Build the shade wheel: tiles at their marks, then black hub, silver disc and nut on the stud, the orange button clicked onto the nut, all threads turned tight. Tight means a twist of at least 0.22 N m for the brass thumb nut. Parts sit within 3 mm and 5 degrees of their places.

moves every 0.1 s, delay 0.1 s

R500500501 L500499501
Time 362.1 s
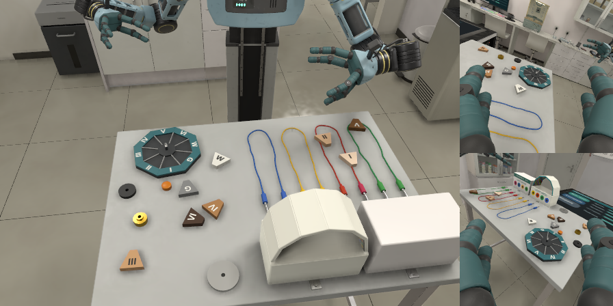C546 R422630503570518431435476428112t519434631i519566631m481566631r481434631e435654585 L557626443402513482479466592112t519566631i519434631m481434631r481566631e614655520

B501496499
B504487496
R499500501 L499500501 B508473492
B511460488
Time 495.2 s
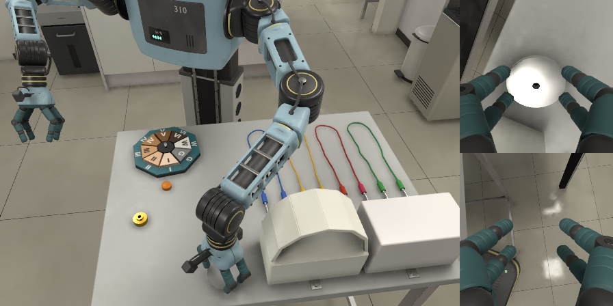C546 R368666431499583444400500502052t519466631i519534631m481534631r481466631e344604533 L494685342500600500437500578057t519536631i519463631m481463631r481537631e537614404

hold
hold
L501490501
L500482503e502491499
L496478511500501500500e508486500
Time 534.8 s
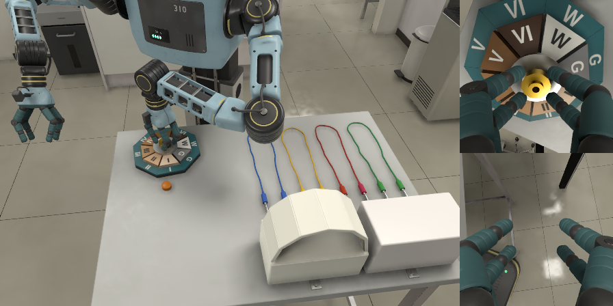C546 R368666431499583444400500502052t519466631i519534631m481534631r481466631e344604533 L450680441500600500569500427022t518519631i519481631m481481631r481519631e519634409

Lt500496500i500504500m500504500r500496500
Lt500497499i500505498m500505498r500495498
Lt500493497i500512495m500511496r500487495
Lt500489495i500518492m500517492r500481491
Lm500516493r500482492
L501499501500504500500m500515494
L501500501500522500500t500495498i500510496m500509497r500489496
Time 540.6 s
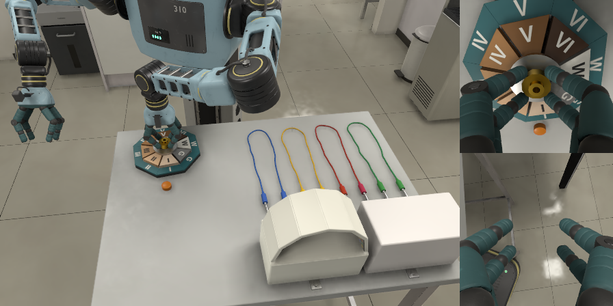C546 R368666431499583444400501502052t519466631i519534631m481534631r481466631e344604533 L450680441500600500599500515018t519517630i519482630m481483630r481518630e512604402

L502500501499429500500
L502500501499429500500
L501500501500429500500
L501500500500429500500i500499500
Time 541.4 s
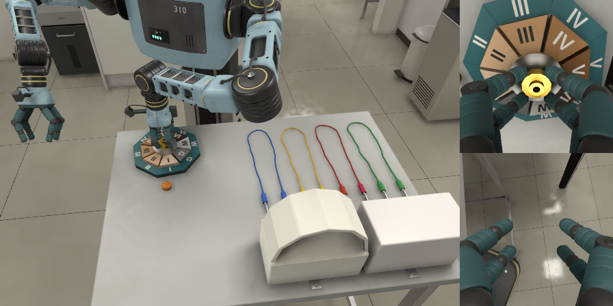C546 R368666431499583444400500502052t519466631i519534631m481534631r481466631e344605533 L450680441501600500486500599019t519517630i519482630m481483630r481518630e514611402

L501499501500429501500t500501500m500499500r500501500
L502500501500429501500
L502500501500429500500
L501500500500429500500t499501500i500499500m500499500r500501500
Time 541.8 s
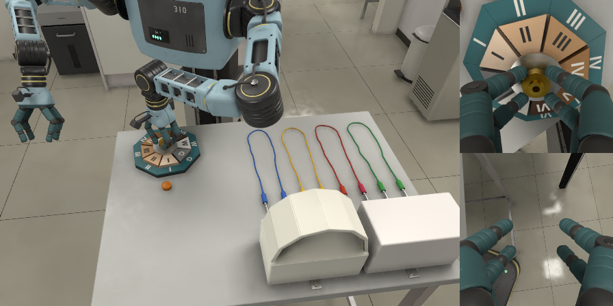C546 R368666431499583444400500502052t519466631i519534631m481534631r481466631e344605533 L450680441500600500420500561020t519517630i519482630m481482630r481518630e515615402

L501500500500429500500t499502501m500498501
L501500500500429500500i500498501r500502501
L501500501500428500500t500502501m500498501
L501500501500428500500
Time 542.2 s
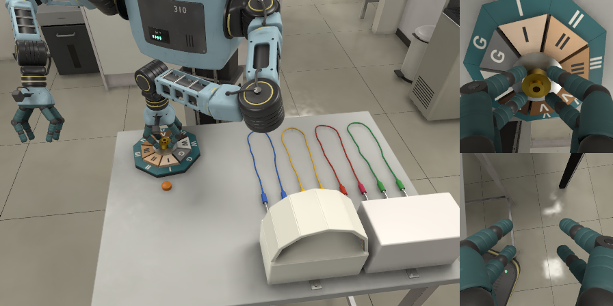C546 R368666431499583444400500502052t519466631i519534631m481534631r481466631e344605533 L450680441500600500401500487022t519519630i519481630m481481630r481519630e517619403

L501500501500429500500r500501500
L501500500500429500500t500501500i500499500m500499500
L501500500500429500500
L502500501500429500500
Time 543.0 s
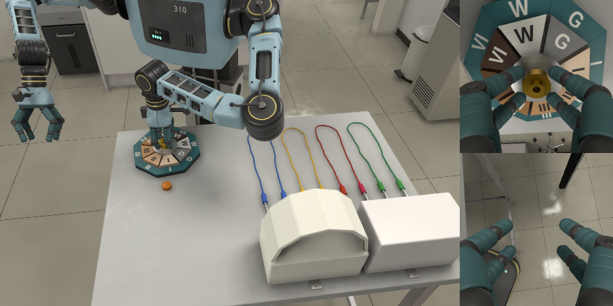C546 R368666431499583444400500502052t519466631i519534631m481534631r481466631e344604533 L450680441500600500512500401026t519521631i519479631m481479631r481521631e518629407

L502500500500451500500
L501500500500472500500
L501500501500488500500
hold
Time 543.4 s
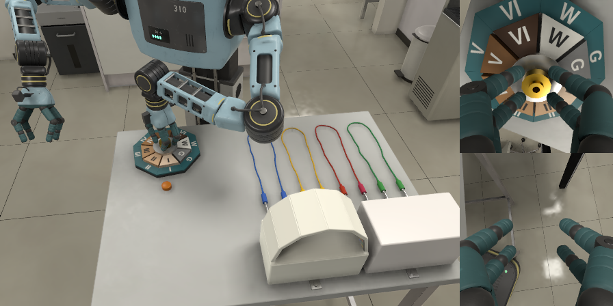C546 R368666431499583444400500502052t519466631i519534631m481534631r481466631e344604533 L450680441500600500566500425026t519521631i519479631m481479631r481521631e519634409

hold
hold
Lt500496500i500505500m500504500r500495500
L502499500
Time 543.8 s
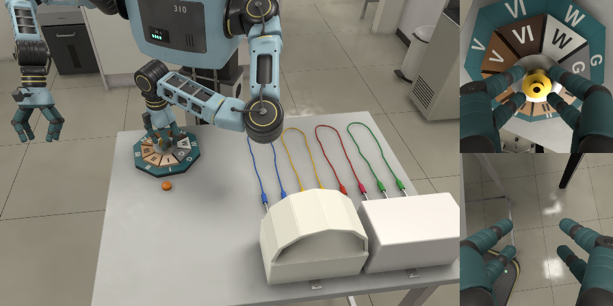C546 R368666431499583444400500502052t519466631i519534631m481534631r481466631e344604533 L450681441500600500569500428026t519521631i519479631m481479631r481521631e519634409

Lt500495500m500504500r500495500
Lt500499500i500501500m500501500r500499500
Lt500495498i500508497m500508497r500491497
Lt500490496i500517493m500517493r500483493
L501500501500504500500t500490496i500518493m500517493r500483493
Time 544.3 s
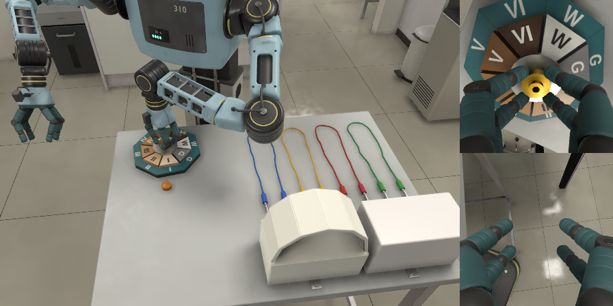C546 R368666431499583444400500502052t519466631i519534631m481534631r481466631e344604533 L450680441500600500569500428015t519515630i519484630m481485630r481515631e519634409

L501500501500522500500t500490496i500519492m500518492r500481491
L501501501500544500500t500491496i500517492m500516493
L501502501500560500500t500492497i500516493m500515494r500482492
L502503501500568500500i500517493
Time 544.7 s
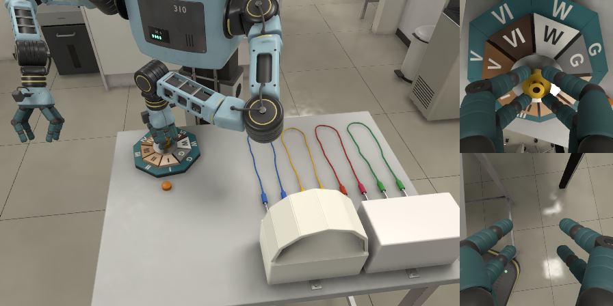C546 R368666431499583444400500502052t519466631i519534631m481534631r481466631e344604533 L450681441500600500547500412011t519513629i519486630m481487630r481514630e519633409

L502503500500571500500t499490496i500519491m500517492r500480490
L502504500500572500500t499489495i500521490m500519491r500478489
L502504500500572500500i500522489r500477488
L501504500500572500500e497482493
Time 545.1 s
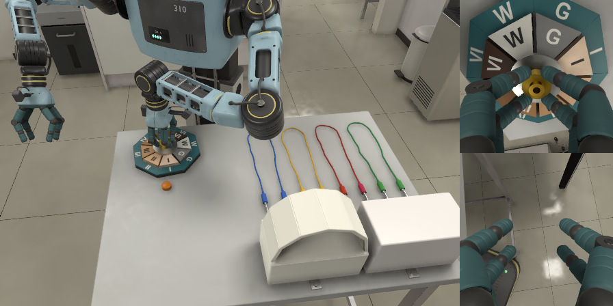C546 R368666431499583444400500502052t519466631i519534631m481534631r481466631e344604533 L450681441500600500472500404010t519512629i519486630m481488629r481514630e518628406

L501504500500572500500t499489495i500522489m500520490r500477488e496482494
L501504500500573500500t499488495i500523488r500476488e496482494
L501503500500573500500m500520490
L501503500500573500500t499488495i500524488r500476487
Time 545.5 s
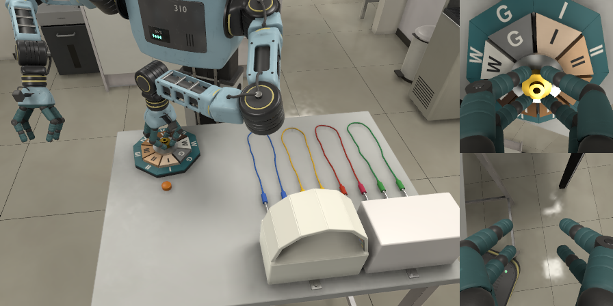C546 R368666431499583444400500502052t519466631i519534631m481534631r481466631e344604533 L450681441500600500412500453009t519512629i519487629m481488629r481513630e517622404

L501503500500572500500
L501503500500572500500
L501503500500572500500
L501503501500572500500
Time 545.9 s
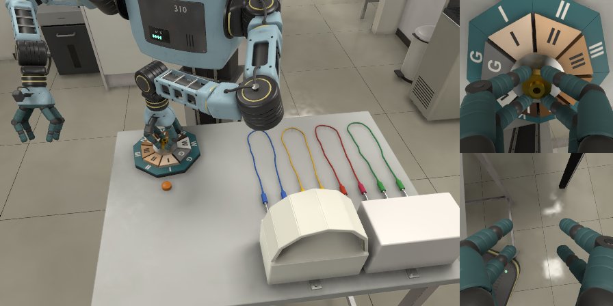C546 R368666431499583444400500502052t519466631i519534631m481534631r481466631e344604533 L450681441500600500405500530009t520512628i519487629m481489629r481513629e516617403

L501503501500572500500
L501503501500573500500
L501503501500573500500
L501503501501573500500i501523488r501477488
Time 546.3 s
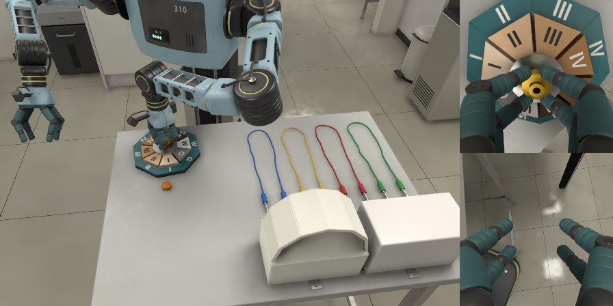C546 R368666431499583444400500502052t519466631i519534631m481534631r481466631e344604533 L450681441500600499454501589009t520512628i519487629m481488629r481513629e514613402

L501503501501572500500
L501503501501572500500
L501503501500572500500
L501503501500571500500t498490496i501522489m501519491
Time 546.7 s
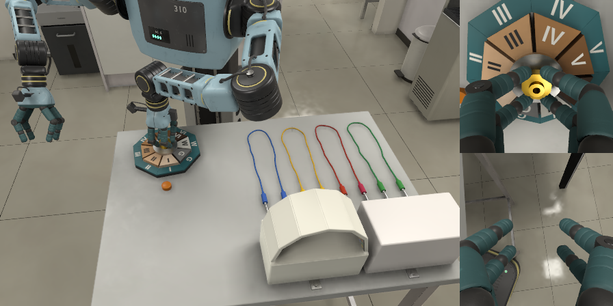C546 R368666431499583444400500502052t519466631i519534631m481534631r481466631e344604533 L450681441500600500531500595008t520511628i519487629m481489629r481513629e513609402

L501503501500565500500e494487500
L501503501500555500500
L501503501500537500500i501522489m501518491r501478489
hold
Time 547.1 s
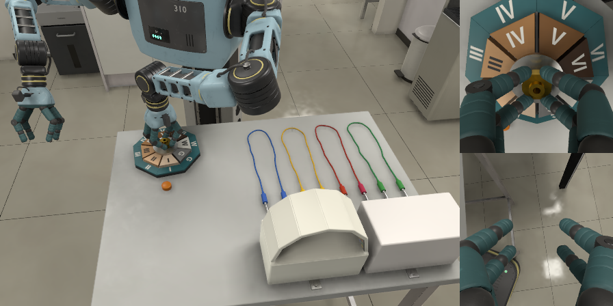C546 R368666431499583444400500502052t519466631i519534631m481534631r481466631e344604533 L450681441500600500584500554008t520511628i519487629m481489629r481513629e512605402

Lt499490496i500521490r500479490
hold
hold
Lt498492497i500519491m500515493r500481491
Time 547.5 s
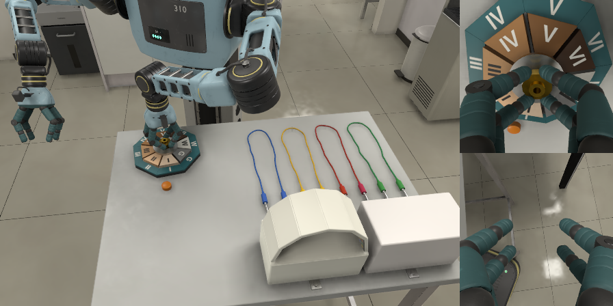C546 R368666431499583444400500502052t519466631i519534631m481534631r481466631e344604533 L450681441500600500589500545007t521510628i519487629m481490628r481512629e512604402

L502503502500503500500m500514493r500482491
L502503502500513500500t498493497i500518492r500482492
L502503502500522500500
L502503502500521499500m500513494
hold
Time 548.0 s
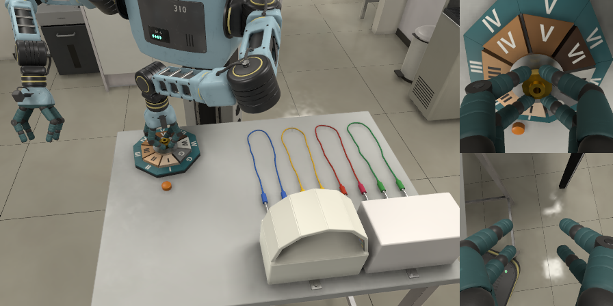C546 R368666431499583444400500502052t519466631i519534631m481534631r481466631e344604533 L450681441500600500593500536007t521510628i519487630m481491628r481513629e512603402

L502502502500507500500
hold
Lt497495498i500517493m500511495r500483493
Lr500484493
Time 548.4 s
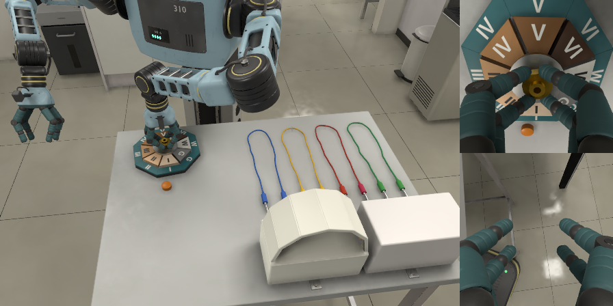C546 R368666431499583444400500502052t519466631i519534631m481534631r481466631e344604533 L450681441500600500597500525007t521510628i519487630m481491628r481513629e512603402

Rt500505500i500495500m500495500r500505500 Lt498495498i500516493m500510495
L502501502500497500500t498498500i500511496m500505498r500490496
Rt500505500i500495500r500505500 L502500502500493500500t498505501i500501499m500495501r500500499
Rt500505500i500495500m500496500r500505500 L502500502500493500500t498510503i500494501m500489503r500507501
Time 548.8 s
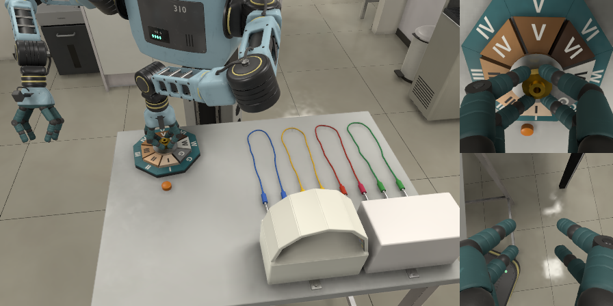C546 R368666431499583444400500502044t519470631i519530631m481530631r481469631e344604533 L450681441500600500596500527008t522510628i519486630m481491628r481513630e512603402

Rt500501500i500498499m500499500r500502499 Lt498511503i500493501m500488503r500508502
Rt500507498i500489497m500489498r500511497 Lt498511503i500493501m500487503r500509502
Rt500502500i500498500m500497500r500502500 Lt498505501i500495501m500490502r500504501
Rt500506499i500491498m500491498r500509498 L501499501t499501500i500498501m500497501
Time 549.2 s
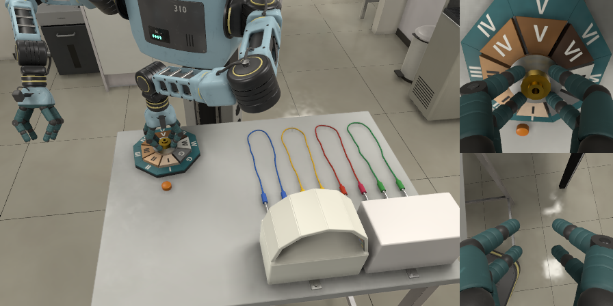C546 R368666431499583444400500502032t519476630i519524630m481525630r481476630e344604533 L450681441500600500595500532027t519522631i519479631m481479631r481521631e512603402

Rt500498501i500503501m500502501r500497501 L501496500i500501500m500501500
Rr500497501 L501488500t500499500i500501500
L502479500t500499500
L503470498500498500500
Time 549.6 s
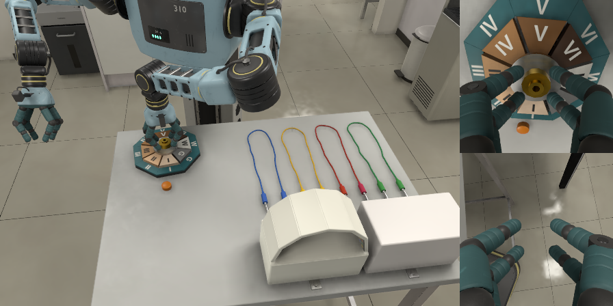C546 R368666431499583444400500502033t519475631i519524631m481524631r481476631e344604533 L450679441500600500595500532028t518522631i519478631m481478631r481521631e512603402

L506464494501495500500
L512468486504489501500
L518476477506483503500
L522486470508479504500
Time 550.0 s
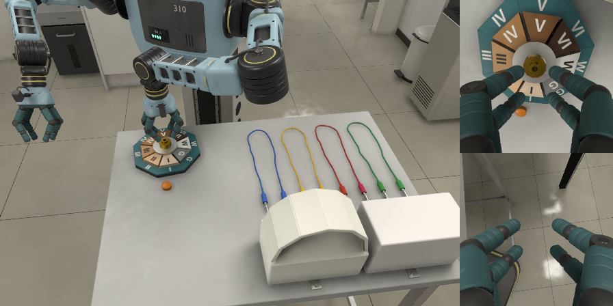C546 R368666431500583444400501502035t519474631i519525631m481525631r481475631e344604533 L452669439499600502592500538027t518521631i519478631m481478631r481521631e516598401

R503499500 L524493468508477505500
R511500498500498500500 L524497467508477505500
R521500495500495500500 L524498467507476505500
R538502490500491500500 L524499467507476506500
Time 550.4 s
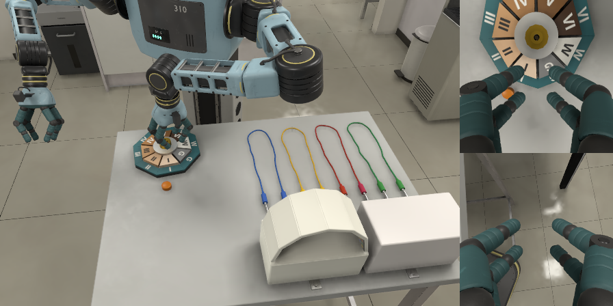C546 R369666431500583444400501501035t519474631i519525631m481525631r481475631e344604533 L459667429492599510580500560027t518521631i519478631m481478631r481521631e534599403

R553502485499487500500 L525499467506476506500
R565503482499484500500 L525499467506476507500
R571503480499482500500 L526499467505476507500
R573503480499482500500 L525499467505476507500
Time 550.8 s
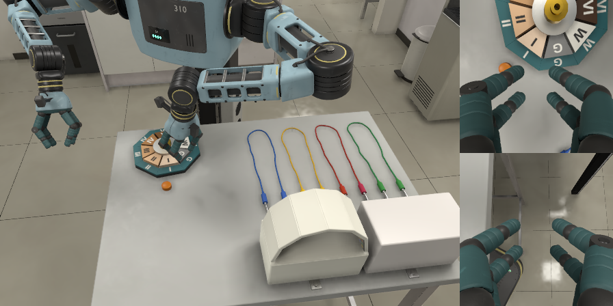C546 R386667426508582444401501487035t519474631i519525631m481525631r481475631e343611524 L466666418482597514561500579027t518521631i519478631m481478631r481521631e550601409

R573503479499482500500 L525499467504476508500
R573503480499482500500 L525499468504476508500
R573503480499481500500e520528439 L525499468503476509500
R574503480499481500500 L525500468503476509500
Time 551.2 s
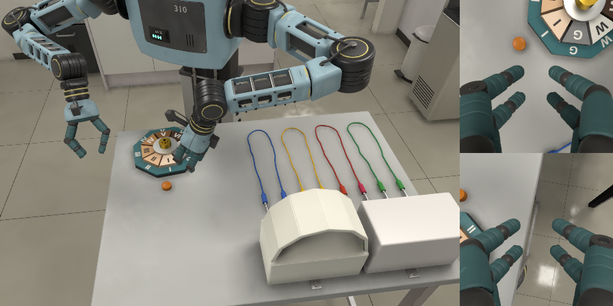C546 R409668419519582446405500467035t519474631i519525631m481525631r481475631e345624506 L474666407470594513539500592027t518521631i519478631m481478631r481521631e563602417

R574503480499481500500 L524500468502477509500
R574503480499482499500 L524499469502477509500
R573504480499482499500 L524499469501476509500
R572506480499482499500 L524499469500476509500
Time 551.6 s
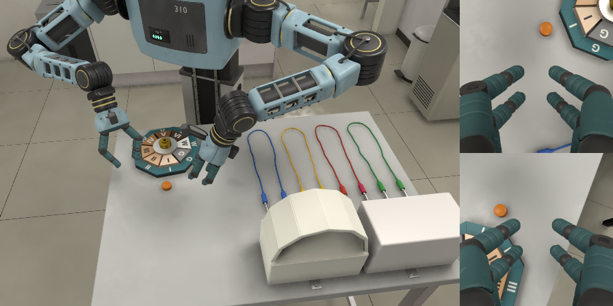C546 R433669412529582451414500449035t519474631i519525631m481525631r481475631e354631487 L481666397458590506514500599027t518521631i519478631m481478631r481521631e572604425

R568510481499483499500 L523499469499476509500
R554516485499486499500 L522499471499477509500
R536522490499490499500 L521499473499479508500
R519526496 L517498478499482507500
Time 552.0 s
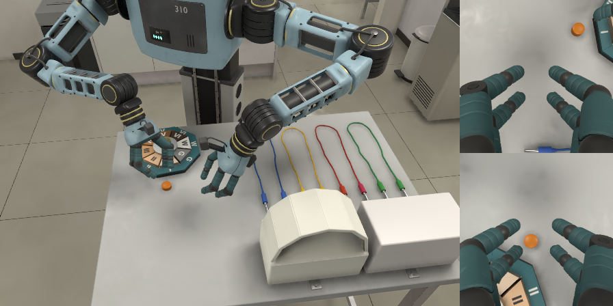C546 R454673406538582456425500434035t519474631i519525631m481525631r481475631e367635472 L489666386449586494488500599027t518521631i519478631m481478631r481521631e577604433

R507527499 L512499484498486505500
R501520501 L507499491
R499512501
R499505501
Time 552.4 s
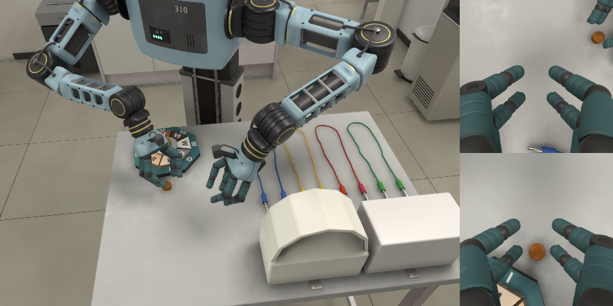C546 R457681405540581457427500432035t519474631i519525631m481525631r481475631e371638471 L492665381446583485473500596027t518521631i519478631m481478631r481521631e580604437

L500499500
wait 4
R499499501 L499499502
R498499501 L498499502
hold
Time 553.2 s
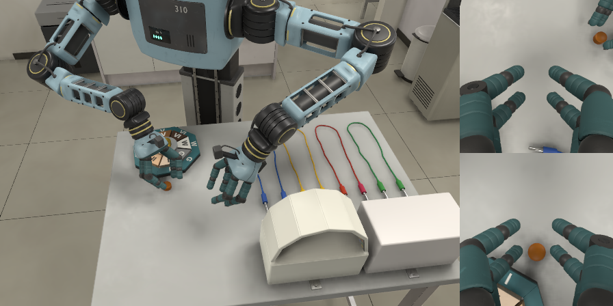C546 R457681405540581457427500432035t519474631i519525631m481525631r481475631e371639471 L493665380446582484473500596027t518521631i519478631m481478631r481521631e580604437

R498499502 L498499502
hold
hold
hold
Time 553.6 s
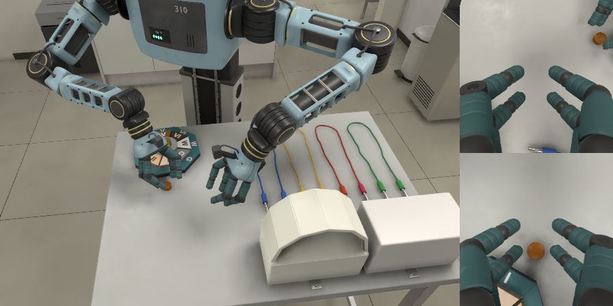C546 R456681405540581457427500432035t519474631i519525631m481525631r481475631e371639471 L492665380446583484473500596027t518521631i519478631m481478631r481521631e580604437

R500504502
R500508502
R500512502
R499513502
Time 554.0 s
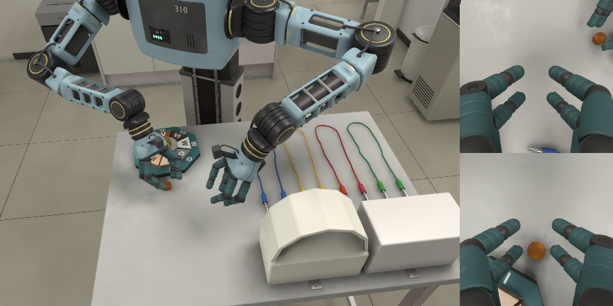C546 R456683405540581457427500432035t519474631i519525631m481525631r481475631e371639472 L492665380446582484473500596027t518521631i519478631m481478631r481521631e580604437

R499511502
R499509501
hold
hold
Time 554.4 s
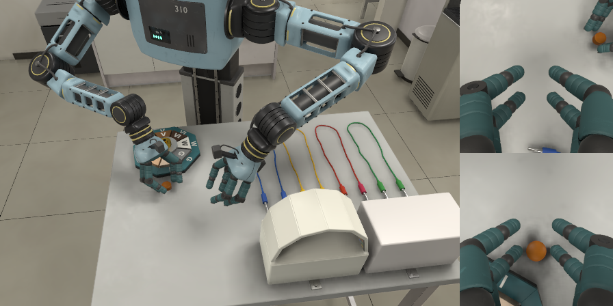C546 R456687405540581457427500432035t519474631i519525631m481525631r481475631e371641472 L492665380446583484473500596027t518521631i519478631m481478631r481521631e580604437

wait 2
Rt500505500i500495500m500495500r500505500
hold
Rt500505500r500505500 L499499501
Rt500501500i500499500m500499500r500502500
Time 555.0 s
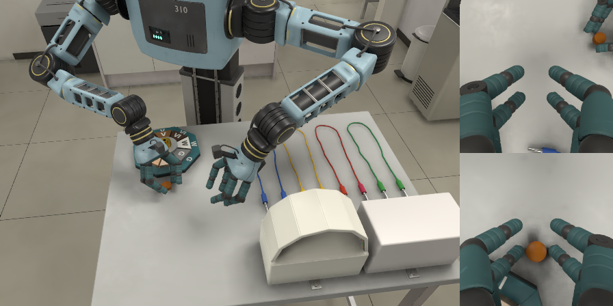C546 R456687405540581457427500432028t519478631i519522631m481522631r481477631e371641472 L492665380446582484473500596027t518521631i519478631m481478631r481521631e580604437

Rt500507498i500490497m500490497r500510497
Rt500513495i500480492m500480492r500520492
Rt500517493i500475489m500474489r500526489
Rt500509496i500485494m500478491r500522491
